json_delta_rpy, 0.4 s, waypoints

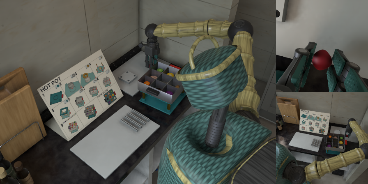R 816 -443 76, 0 0 -100, 21 -98 0, 32. Base. Camera -230 523 1121, 58 -47 -67, -64 -77 -1

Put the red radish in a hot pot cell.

{"arm": {"position": {"x": -38.5, "y": 17.6, "z": 108.0}, "rotation": {"roll": -0.3, "pitch": 0.2, "yaw": 0.5}, "grip": 0.20}, "base": {"forward": 0.0, "left": 0.1, "turn_left": 0.0}}
